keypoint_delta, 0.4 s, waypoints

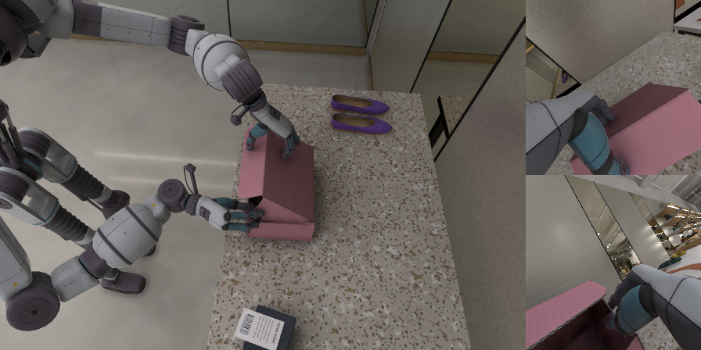R -20 947 508, 95 28 14, 25 -41 -88, 5, tips 24 41 154, 30 68 156, 6 65 152. L 16 879 689, -19 98 1, -98 -19 7, 89, tips 22 -3 153, 30 -111 155, 6 -113 154. Base. Camera 1107, 0 83 56, 100 0 0

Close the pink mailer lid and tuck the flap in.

R447484485496510506502502491t500496499i500506499m500508500 L473518503554526495542482498t500495500i500506500m499504500 B500500500
